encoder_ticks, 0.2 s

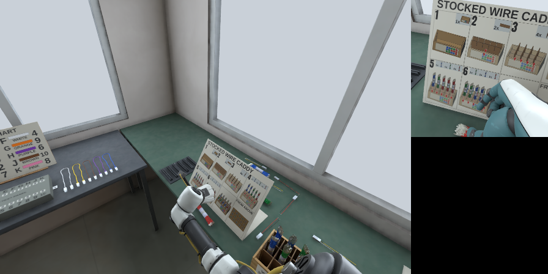R joints 14 9 78 -33 -71 111, 517 -409 889, 50 -5 -87, -11 -99 0, 20, tips 15 23 124, 15 71 125, 7 44 74, -10 40 66, -22 39 59. Torso joints 448. Base. Head -40 32. Camera 60 -62 1574, 65 -55 -53, -64 -76 0
2207,2147,2932,1667,1243,3314,20,15,23,124,15,71,125,7,44,74,-10,40,66,-22,39,59,448,0,0,2048,1592,2407

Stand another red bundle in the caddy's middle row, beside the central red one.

2238,2137,2806,1633,1318,3378,20,15,23,124,15,71,125,6,44,74,-10,40,65,-21,39,59,448,0,0,2048,1593,2407
